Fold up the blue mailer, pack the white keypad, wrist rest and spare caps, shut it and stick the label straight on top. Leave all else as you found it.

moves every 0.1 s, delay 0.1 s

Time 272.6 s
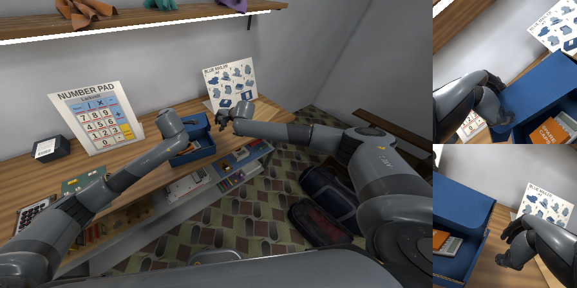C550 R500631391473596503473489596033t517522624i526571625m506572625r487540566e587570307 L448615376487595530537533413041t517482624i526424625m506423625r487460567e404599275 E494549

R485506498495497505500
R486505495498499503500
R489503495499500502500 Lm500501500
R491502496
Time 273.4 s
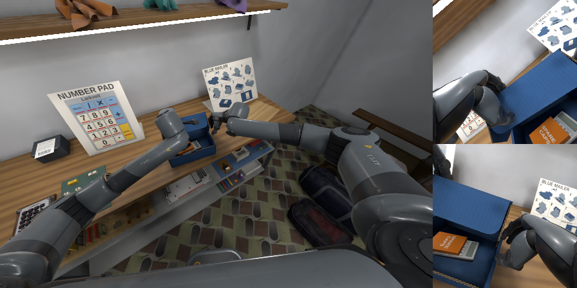C550 R491634389465593493469495595033t517522624i526571625m506572625r487540566e582572309 L448615376488595530537532413042t517482624i526424625m506424625r487460567e404599275 E494549

Li500501500
hold
R500501501 Lt501501499m500502499
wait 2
Lm500501500
hold
R499500500 Lt500499501
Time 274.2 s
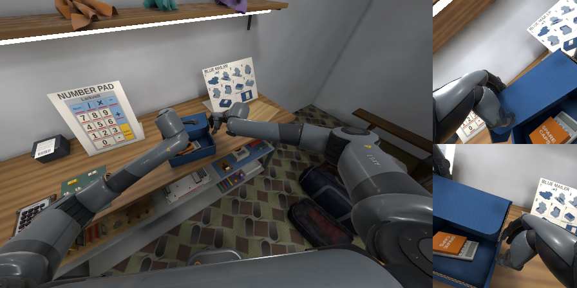C550 R491634389465593493469495595033t517522624i526571625m506572625r487540566e582572309 L448615376488595530537532413042t517483623i526424625m506424624r487460567e404599275 E494549

R498500499
R498501497500501500500 L500502499502500501500
R498502495 L501503498505500502500
R500504495 L503506494508500503500i500501499
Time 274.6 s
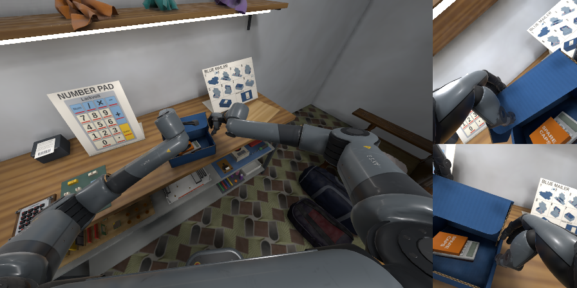C550 R490635388465593494469495595033t517522624i526571625m506572625r487540566e582573309 L448615376487594532537534414042t517483624i526424625m506424624r487460567e404599274 E494549

R501506495 L505510487511500505500
R501506496 L506513483512500505500
R501505497 L506514483510501504500i500501500
R501503498 L505510487506501502500t501499500
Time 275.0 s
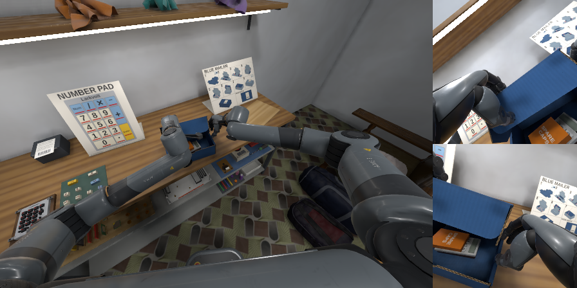C550 R491637386465593494470495595033t517522624i526571625m506572625r487540566e582574307 L450619371481587546534549420042t517482624i526424624m506424625r487460567e403603268 E494549

L502506493503500501500
hold
Ri500501500 L500501500i500502500
hold
R504499502
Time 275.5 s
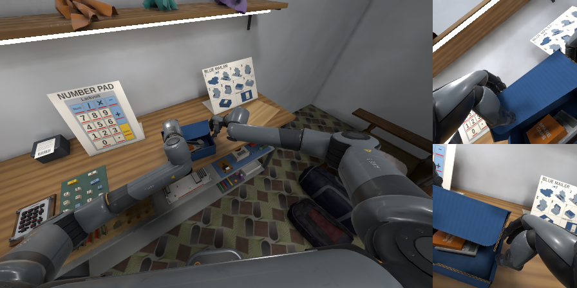C550 R491637386465593494469495595033t517522624i526571625m506572625r487540566e583575307 L451620368480585549533553422043t517483624i526423624m506423625r487460567e402604265 E494549

R511498506 Lt500499500
R520494509e509487500 L500502499502500501500i500503500
R529488510 L501503498506500503500t500498500m500503499
R532483510 L502506495509500504500
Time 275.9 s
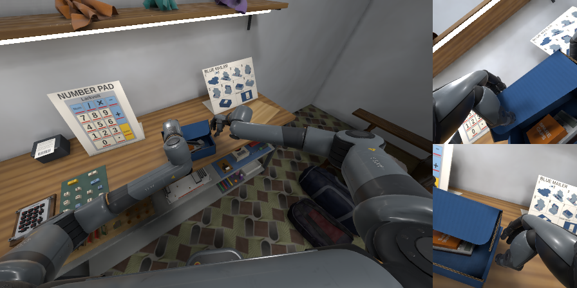C550 R496636388465593494469495595033t517522624i526572625m506572625r487540566e585572307 L451620368479584550533554422043t517483624i526424624m506423625r487460567e402604265 E494549

R529482508 L503511492510500504500t500498500i500502500e498502493
R520486505 L504514490510500504500m500502500
R509494501 L504514490509500504500
L504512492507500503500
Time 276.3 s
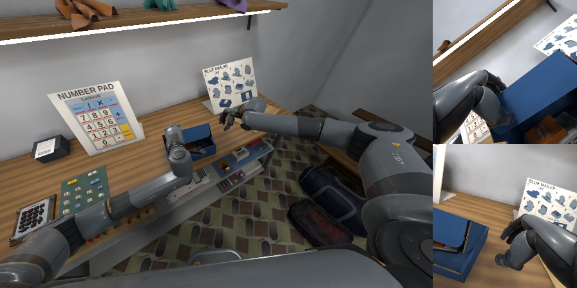C550 R508629392464593494470495595033t517522624i526572625m506572625r487540566e591565305 L452624366474575561529566431042t517483624i526424625m506424624r487460567e401606262 E494549

hold
Lt499497500
hold
hold
L501506498503500501500t500497500
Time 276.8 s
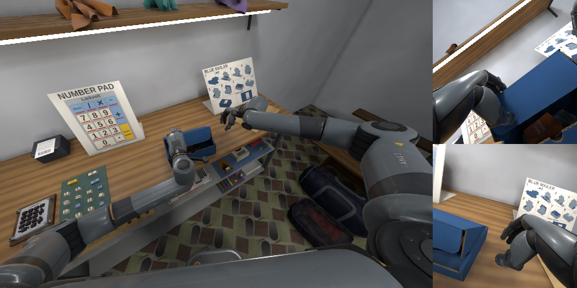C550 R508629391465593494469495595033t517522624i526572625m506572625r487540566e592565305 L453627364473571565527571435042t516483624i526424625m506424625r487460567e402607261 E494549

L502512495507500503500
L502516492510500504500
L503517492510500504500
L503516493507500503500i500503500
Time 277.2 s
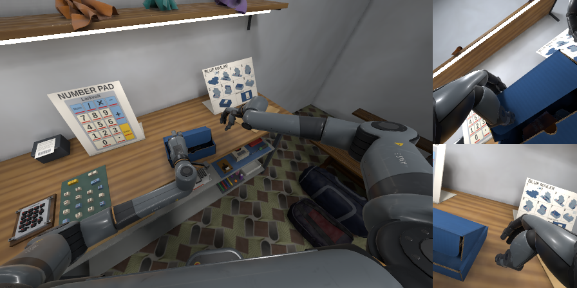C550 R508629391465593494469495595033t517522624i526572625m506572625r487540566e592565305 L454630362470564571525577441042t517483624i526424625m506424625r487460567e403608260 E494549

L502514494t500496499
L502512495m500503499
L502510497
L501506499
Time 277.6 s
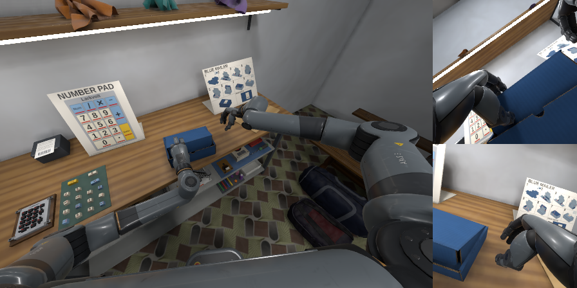C550 R508629391465593494469495595033t517522624i526572625m506572625r487540566e592565305 L455636359468558575523581446041t516482624i526424625m506424625r487460567e405610258 E494549

Lt501497500
L500501500
hold
Lt501500500i500500499m500499500
L500499500495500498500t501507500i501494499m500494500
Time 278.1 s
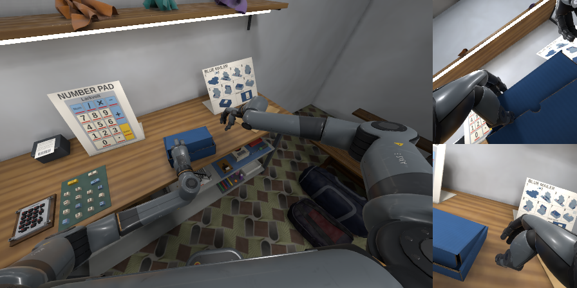C550 R508629391465593494469495595033t517522624i526572625m506572625r487540566e592565305 L455637359468558575523581446040t516481623i526424625m506424624r487460567e405610258 E494549

L500498499488500495500t501509500i501492500m500492500e495497499
L500498498483500493500t501509500
L501498498481500492500t500509500
L501498498480500492500t500504500
